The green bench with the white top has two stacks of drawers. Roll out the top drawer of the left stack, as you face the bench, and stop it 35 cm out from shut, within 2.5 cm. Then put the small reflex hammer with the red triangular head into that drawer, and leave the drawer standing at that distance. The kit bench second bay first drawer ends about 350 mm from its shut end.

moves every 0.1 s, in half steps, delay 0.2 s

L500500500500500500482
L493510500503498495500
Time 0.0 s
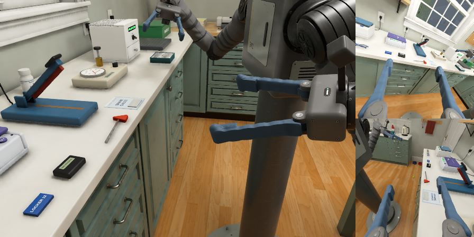C528 R488546500491540409403475499124e548581578 L521550351416522549544474586124e618601351

L480528502509496489460
L463552503516494482460
L447572505523492474460
L438586506528488470471
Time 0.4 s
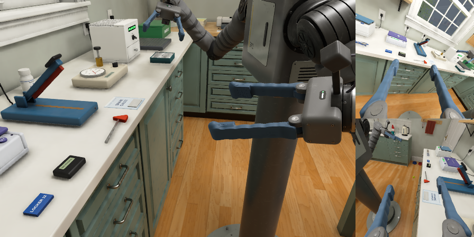C528 R488546500491540409403475499124e548581578 L519554352416524549541468586077e618601351

L433592511530488467472
L434594516531486465500e480514509
L435592522531486465496e474516508
L437590530529486464500e470518510
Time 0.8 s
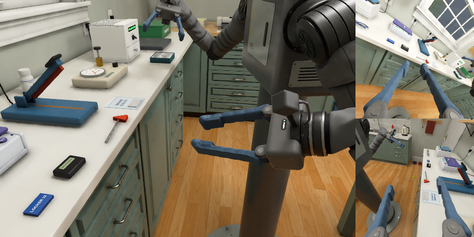C528 R488546500491540409403475498124e548581578 L508568353418530548528448581033e617603353

L440588536529488464500e469518509
L443586543529488464500
L446584547531488465500
L450578551531486465500
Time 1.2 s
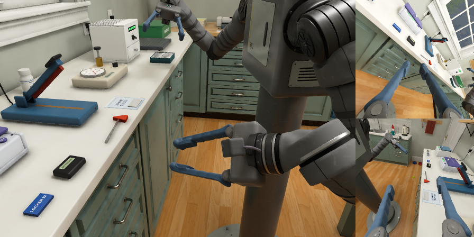C528 R488546500491540409403475498124e548581578 L499581358421537549513432573030e613605354

L452574555529486464500
L457570558529488464500
L460568562529488464500e459522529
L463564564531488465500
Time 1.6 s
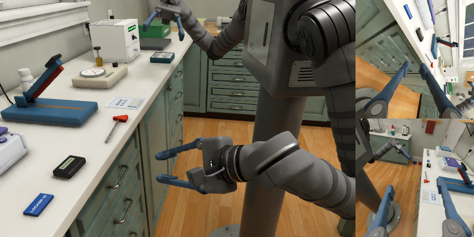C528 R488546500491540409403475498124e548581578 L489596368426545551490419557030e605609358

L463562564531488465500
L464562563530488467500
L463562561530488467500
L461562560529488464500
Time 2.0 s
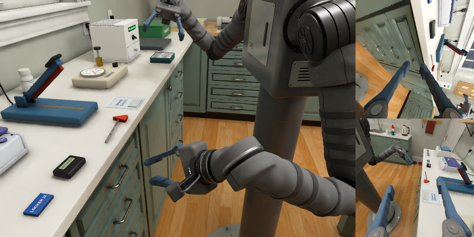C528 R488546500491540409403475498124e548581578 L484606377431549554472414543030e600612362

L457562558529488464500
L453564558529488464500e448512527
L448568562530488467500e453510520
L449562560523490474500e459504506
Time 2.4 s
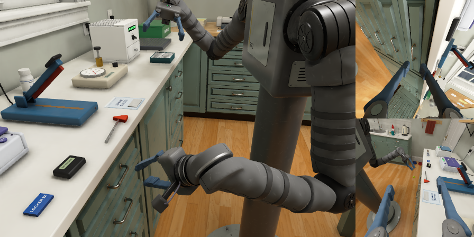C528 R488546500491540409403475498124e548581578 L476617388439553559450416523030e590616369

L453554554515494483500e469502505
L468536537
hold
L493506507
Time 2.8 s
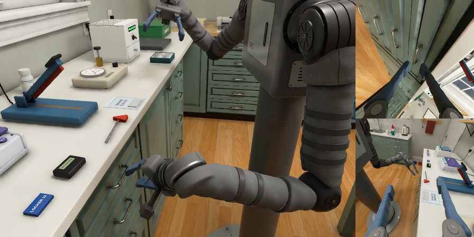C528 R488546500491540409403475498124e548581578 L468626397443553562440421512030e585616370

hold
hold
hold
L488512512500500500496
L475524525500500500492
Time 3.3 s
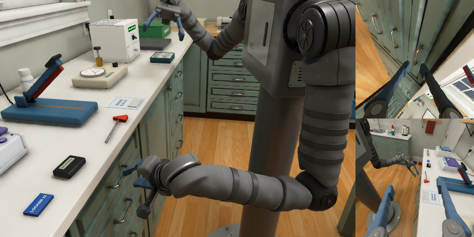C528 R488546500491540409403475499124e548581578 L467628398443553562439421511030e583617371

L462534540
L457536544e472502511
L461536542e475500506
L466532536
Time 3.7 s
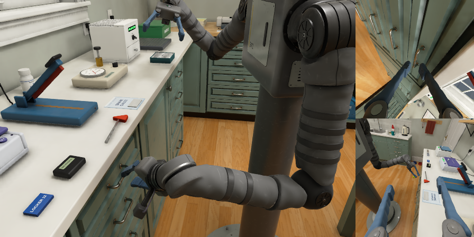C528 R488546500491540409403475499124e548581578 L464631401443553562439421512022e581617373

L472528530
L476522528
L482514517
hold
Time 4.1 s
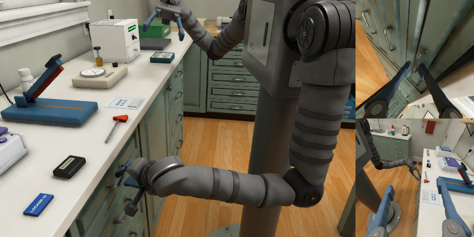C528 R488546500491540409403475498124e548581578 L457637409443553562439421512022e576617376

L498502503
hold
L500502500500500500478
hold
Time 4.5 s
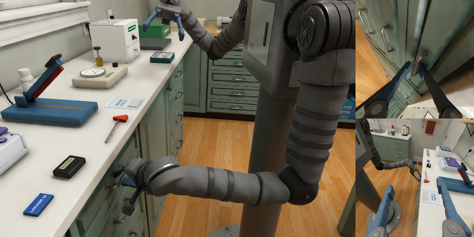C528 R488546500491540409403475498124e548581578 L456638410442553562440421511022e575617377

hold
hold
hold
L503502499
hold
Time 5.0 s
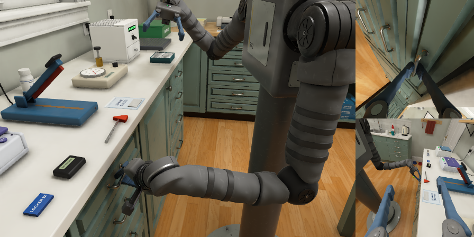C528 R488546500491540409403475499124e548581578 L455638410442553562440421511007e575617377

hold
R486512480507502497480 L518502497
R472524457512504496460 L535502493
R456540426521506492460 L561502488
R444550407529506492460e412472479 L582502484
R435556395533508488460e391468467 L598502482
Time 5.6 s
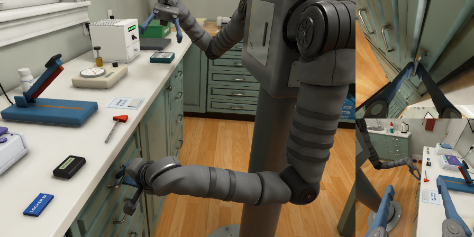C528 R484550495491545411403477499122e544579578 L458638410442553562440421511007e578618377

R432560388536510487460e379466449 L606502480
R432560388538510488500e374464437 L611502479
R432558388538510488500e374460423 L611502479
R430556387541512487500e373454409 L611502479
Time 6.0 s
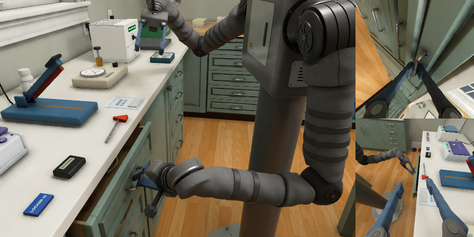C528 R475558479492560421401484499061e530575574 L471638407441553562440421511007e589617376

R430554387541512487500e376448396 L611502479
R430552387543512487500e379438384 L611502479
R430550387543512487500e388432373 L611502479
R437556389543512487500e404438369 L611502479
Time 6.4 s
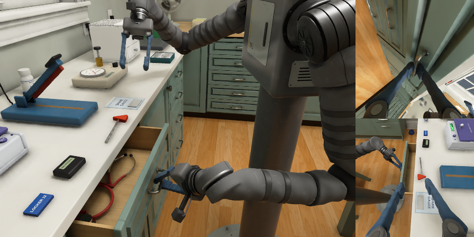C528 R463568461493577437400493501061e509568560 L488638404441553562440421511007e606613375

R446564397538510488500 L611502479
R465568420526508492500 L611502479
R479564445 L611502479e599438511
R494546471 L613502480e595434513
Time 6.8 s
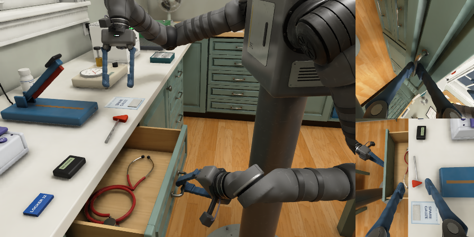C528 R453578443498590457400500506061e492557538 L504638401441552562440420511007e623607376

L613502480e591430516
L611502479
R501500498 L610502481
L603502481
